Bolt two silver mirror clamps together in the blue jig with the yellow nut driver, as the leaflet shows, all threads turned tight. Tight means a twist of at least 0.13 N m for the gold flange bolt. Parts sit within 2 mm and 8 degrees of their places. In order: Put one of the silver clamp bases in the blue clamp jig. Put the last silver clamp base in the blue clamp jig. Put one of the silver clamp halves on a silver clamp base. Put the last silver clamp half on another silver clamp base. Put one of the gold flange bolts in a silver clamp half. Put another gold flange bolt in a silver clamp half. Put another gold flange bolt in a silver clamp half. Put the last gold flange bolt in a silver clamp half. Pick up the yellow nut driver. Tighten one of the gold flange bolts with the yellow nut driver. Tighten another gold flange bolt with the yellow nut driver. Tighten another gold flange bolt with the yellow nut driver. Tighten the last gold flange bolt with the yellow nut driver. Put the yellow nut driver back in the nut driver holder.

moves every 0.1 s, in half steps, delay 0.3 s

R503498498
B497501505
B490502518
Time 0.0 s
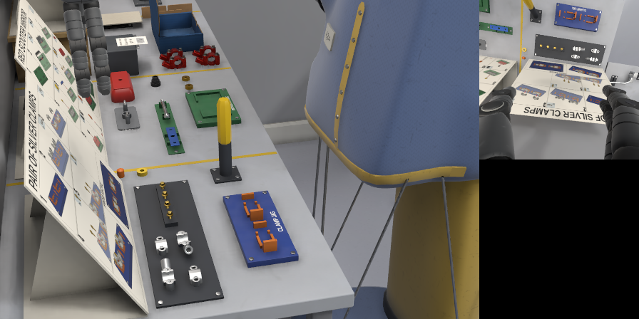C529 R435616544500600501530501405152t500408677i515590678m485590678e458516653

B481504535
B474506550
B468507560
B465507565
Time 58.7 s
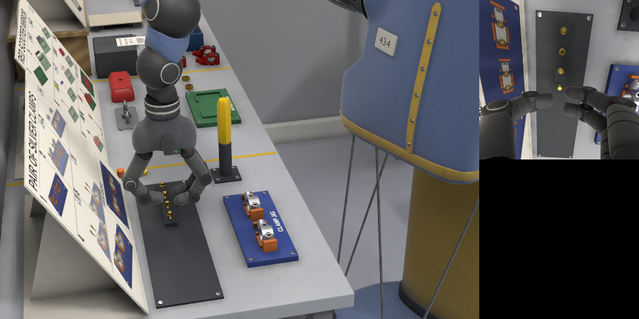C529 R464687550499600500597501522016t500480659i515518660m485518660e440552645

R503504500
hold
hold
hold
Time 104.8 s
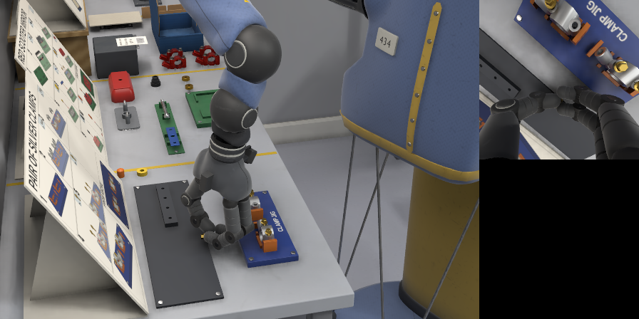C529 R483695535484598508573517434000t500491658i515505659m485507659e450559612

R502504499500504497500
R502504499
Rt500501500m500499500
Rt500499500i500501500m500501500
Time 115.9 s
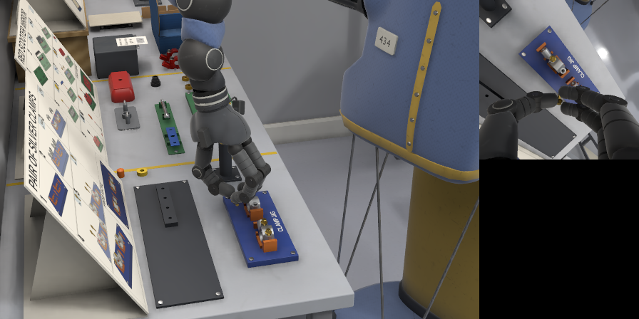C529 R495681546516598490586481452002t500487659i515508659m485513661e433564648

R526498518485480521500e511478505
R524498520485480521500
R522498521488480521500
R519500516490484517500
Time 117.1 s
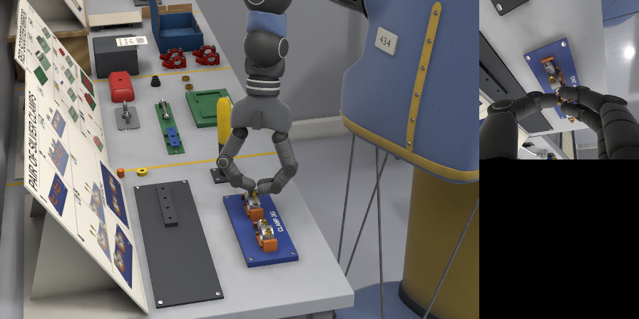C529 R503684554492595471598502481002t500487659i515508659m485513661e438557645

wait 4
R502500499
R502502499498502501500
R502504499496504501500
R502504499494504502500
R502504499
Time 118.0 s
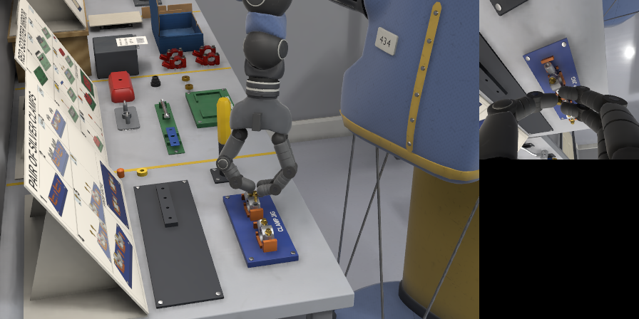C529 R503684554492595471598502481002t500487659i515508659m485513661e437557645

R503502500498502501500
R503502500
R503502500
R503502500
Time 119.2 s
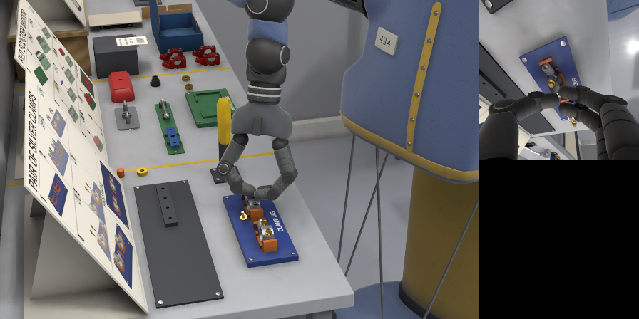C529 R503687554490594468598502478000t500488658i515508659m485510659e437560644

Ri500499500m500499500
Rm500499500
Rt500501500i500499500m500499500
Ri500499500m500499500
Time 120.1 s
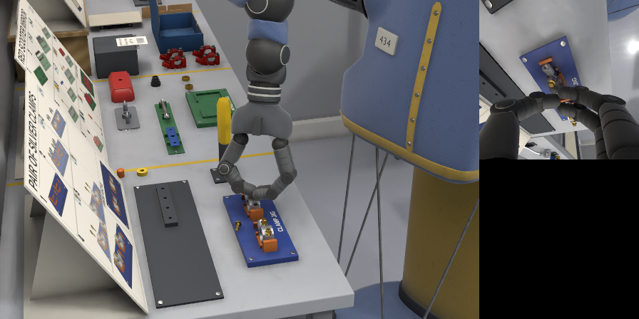C529 R503687554490594468598502478000t500491657i515506659m485508659e437560644

R497480492503512493500i500508501
R492488489506520488500
R487494482508526484500t500499500
R488498479510530483500
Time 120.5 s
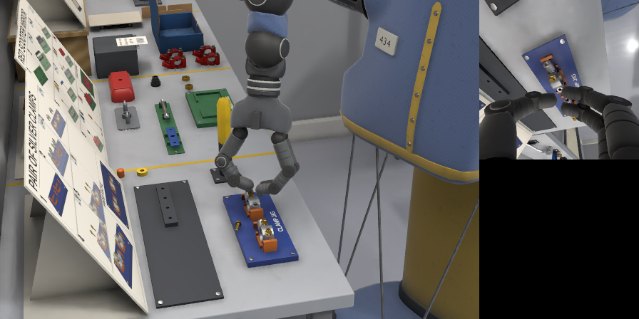C529 R502683553491595469596500474011t500482659i515516660m485516660e438556646

R488498479510532480500
R488498479510532480500e491516504
R486498481509530481500
R486496481510530483500
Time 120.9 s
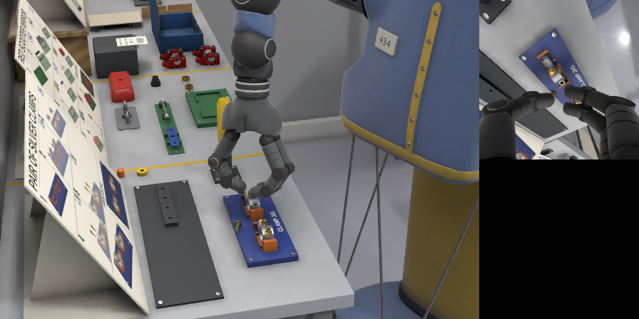C529 R500682550497597476590492456014t500481659i515517660m485518660e437558646

R486496481510532483500
R486498481509532481500
R487500482509530481500
R487502485508528484500
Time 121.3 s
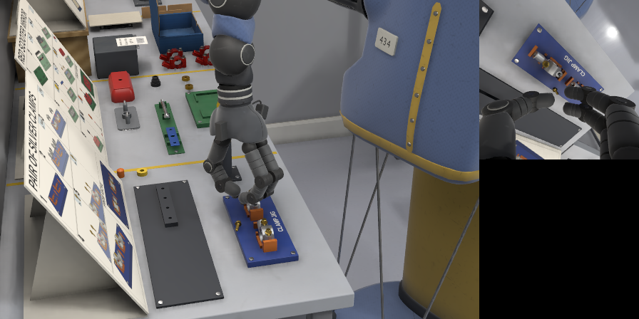C529 R496682546506598484575485436014t500481659i515517660m485518660e435561646

R491508487506522488500e490522503
R494522492504514492500e490522500
R499530496502508496500
R502528499
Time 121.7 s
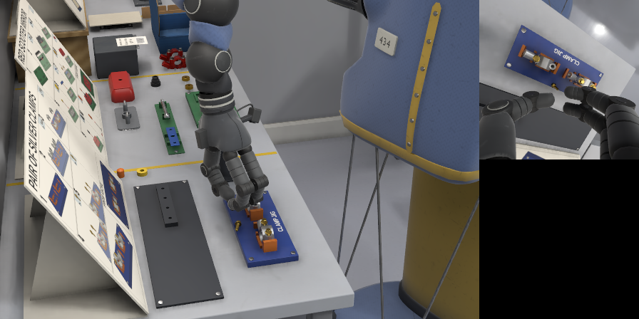C529 R493683543515598488557481420014t500481659i515517660m485518660e433567646

R502518499
hold
hold
hold
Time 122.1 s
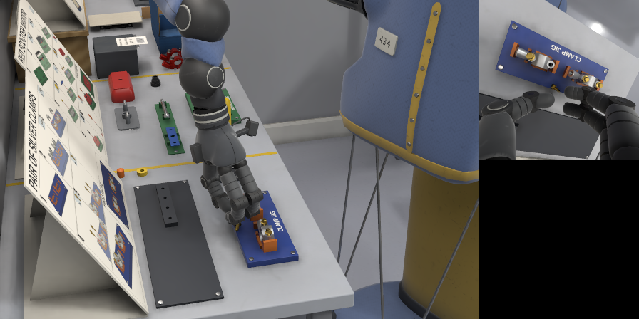C529 R493689542517598488552481417014t500481659i515517660m485518660e431572645

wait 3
R503498500
hold
hold
R503504500
R503510500
R504514499500502500500
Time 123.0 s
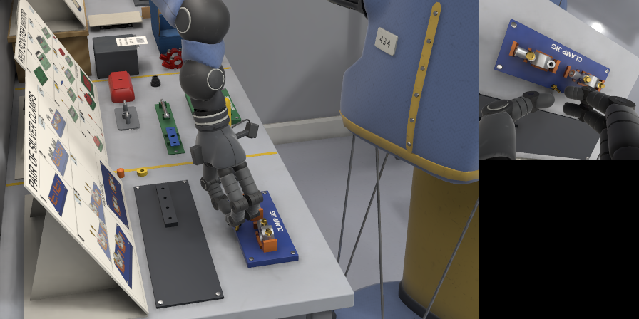C529 R493689542517598488552481417014t500481659i515517660m485518660e431572645

R503518498
R503518500
R503514500
R503510500
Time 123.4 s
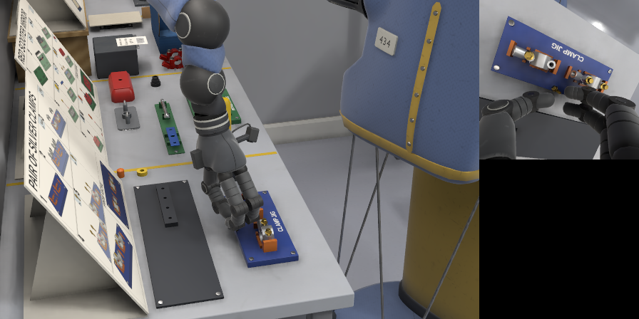C529 R493693542517598488551481416014t500481659i515517660m485518660e430574644

R502506499
hold
hold
Rt500505500i500496500m500496500
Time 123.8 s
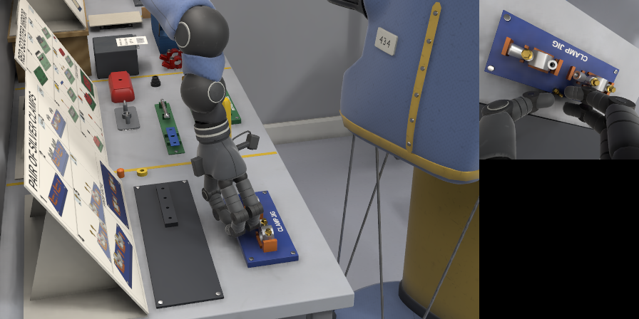C529 R493696542517598488551481416014t500481659i515517660m485518660e430576643

Rt500506500i500495500m500495500
Ri500495500m500495500
Rt500504500i500495500m500495500
Rt500503500i500495500m500495500
Rt500503500i500495500m500495500
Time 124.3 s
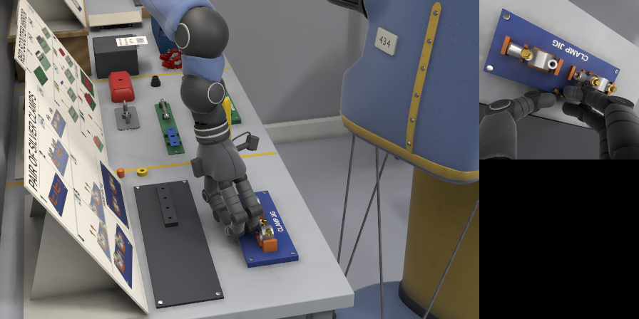C529 R493696542517598488551481416008t500485659i515515660m485515660e430576643

Rt500504500i500496500m500496500
Rt500501499i500499499m500499499
Rt500502498i500497498m500499499
Rt500503498i500496498m500497499
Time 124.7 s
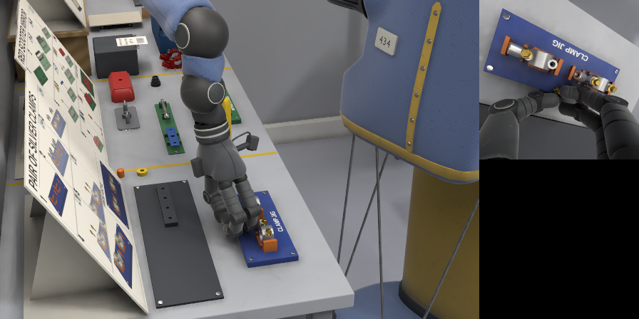C529 R493696542517598488551481416000t500489659i515509661m485509660e430576643

Ri500497499
Rt500502499
hold
Rt500502499
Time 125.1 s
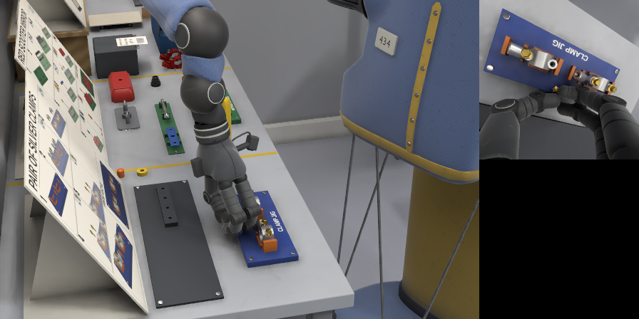C529 R493696542517598488551481416000t500491658i515507659m485507659e430576643

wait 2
R503496500
R503494500
R503490500
R503488500
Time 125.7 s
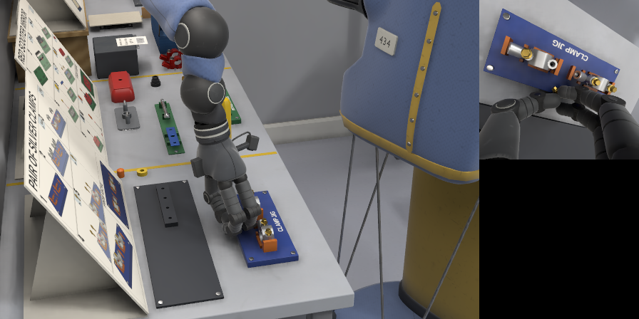C529 R493696542517598488551481416000t500491658i515507660m485506659e430576643

R503486498
R503486498e504488499
R502488499e504490499
R503492500
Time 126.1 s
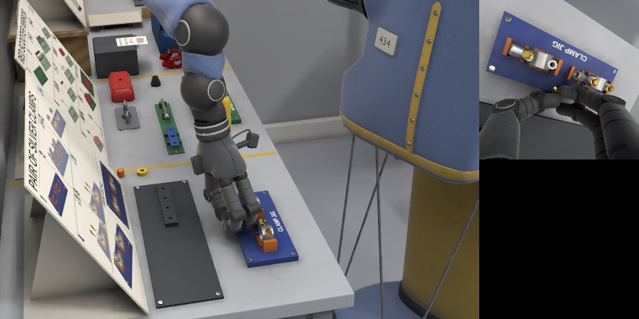C529 R493694542517598488551481416000t500491658i515507660m485506659e430576644

hold
hold
hold
hold
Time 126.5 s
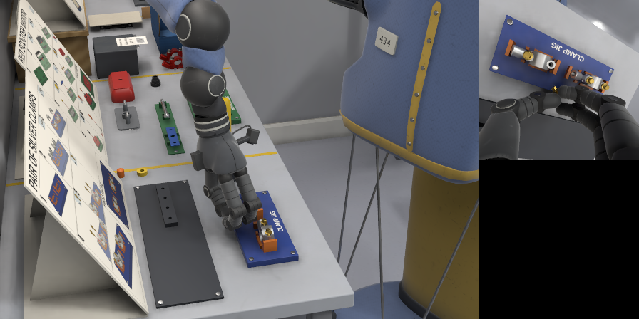C529 R493692542517598488551481416000t500491658i515507660m485506659e431573644

hold
R502492499
R502484499503500500500
R500474500
R500468500503498500500
R491472501504494499500
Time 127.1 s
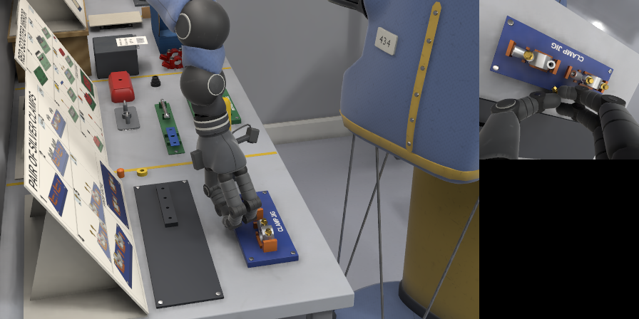C529 R493691542517598488551481416000t500491658i515507660m485506659e431573644

R480482500507490500500
R468490501513486501500
R461494501517484500500
R457498502520482500500
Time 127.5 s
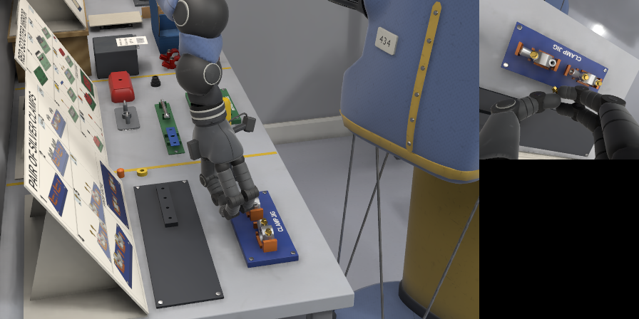C529 R491686542518598492554483417000t500491658i515507660m485506659e432570644

R452498502518480502500e525474452
R454498501518480502500
R455498503521480502500
R455498503521480502500
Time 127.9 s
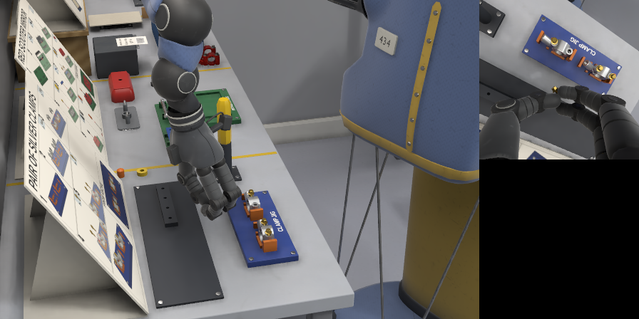C529 R482686543518598506564493423000t500491658i515507660m485506659e435566639

R454498501518480502500e547462432
R457500502517480503500e556452430
R464500501517482503500e551466434
R474508502512488503500e531492448
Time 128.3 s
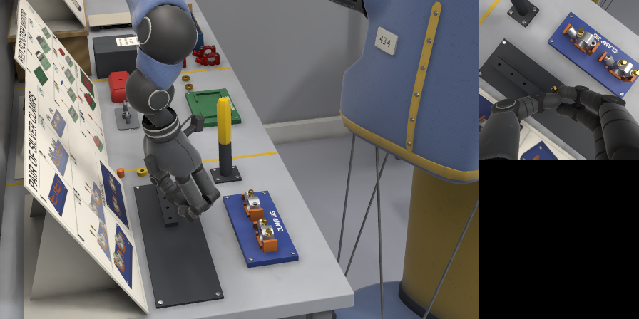C529 R472686543516596522574503433000t500491658i515507660m485506659e441561628

R484518502508492501500
R494526502
R500528500
R502520499500500503500
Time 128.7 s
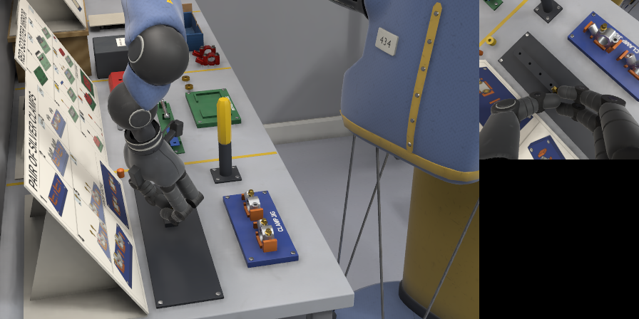C529 R464687544513593533581510442000t500491658i515507660m485506659e451554616

R503512500
hold
hold
hold
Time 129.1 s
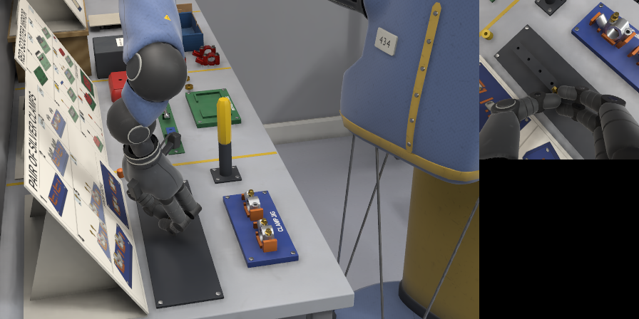C529 R463693544512593535582510444000t500491658i515507660m485506659e450557613

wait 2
R504502499497500500500
R504506499494500499500
R504508502492500499500
R504508502492500499500
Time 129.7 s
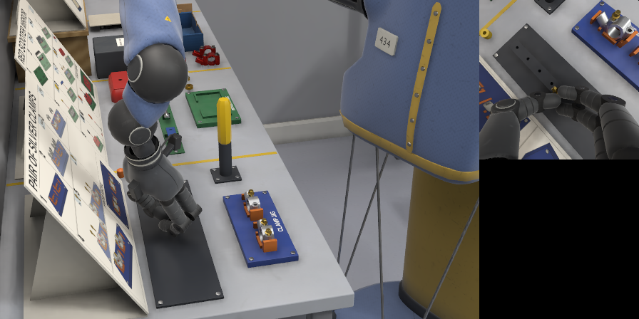C529 R464693544512593534582510444000t500491658i515507660m485506659e450558613

R504508502
R503504500
hold
hold
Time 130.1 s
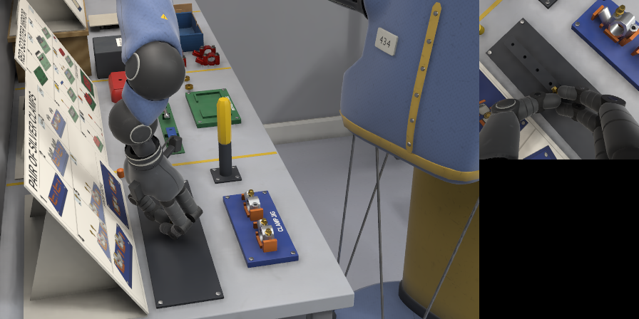C529 R464696544513595529582506443000t500491658i515507660m485506659e446560617

hold
hold
hold
R503500500
hold
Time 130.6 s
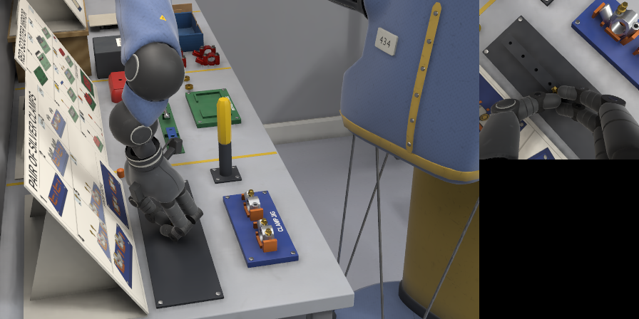C529 R464696544513595529582506443000t500491658i515507660m485506659e446560617

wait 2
Rt500501500i500499500
Rt500499500i500501500m500501500
Rt500498500i500502500m500502500
Rt500496500i500504500m500504500
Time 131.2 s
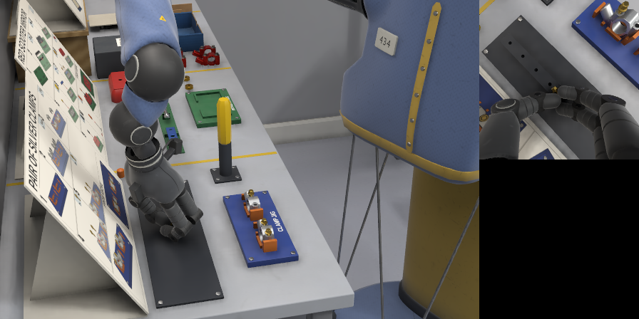C529 R464696545513595529582506443000t500491658i515507660m485506659e446560617

Rt500495500i500505500m500505500
Rt500492500i500509500m500510500
Rt500493500
hold
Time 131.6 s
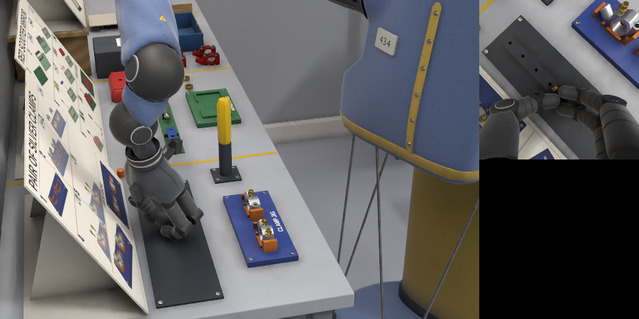C529 R464696545513595529582506443000t500488658i515509660m485508659e446560617

hold
hold
Ri500501500m500501500
hold
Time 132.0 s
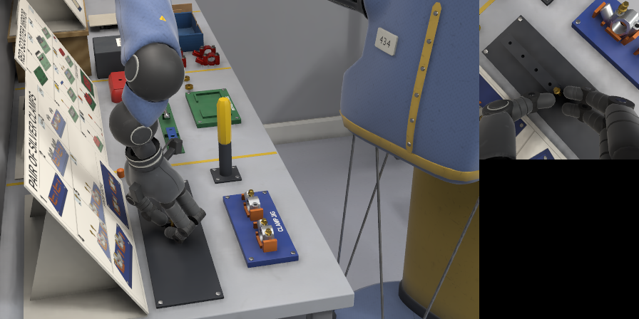C529 R464696545513595529582506443013t500481658i515517660m485516659e446560617

R503494500
R502490499
R502484499
R503478498
R503474498e509484499
R503474498
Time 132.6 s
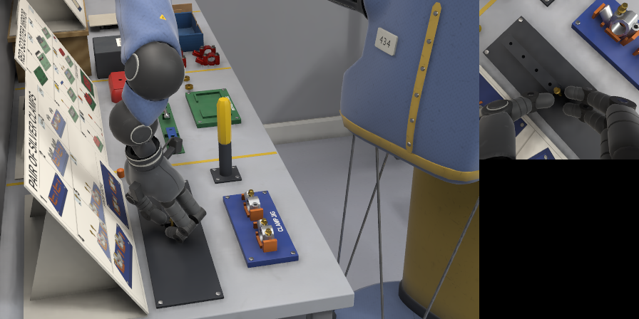C529 R464696545513595529582506443015t500481658i515518660m485518660e446560617

R503480498
R502488499
R502492499
hold
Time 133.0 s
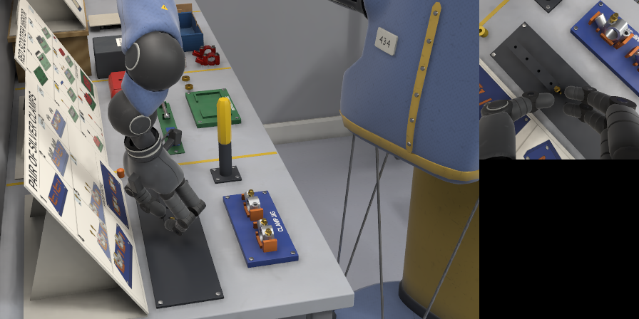C529 R464691544513595529582506443015t500481658i515518660m485518660e448556618

hold
hold
hold
hold
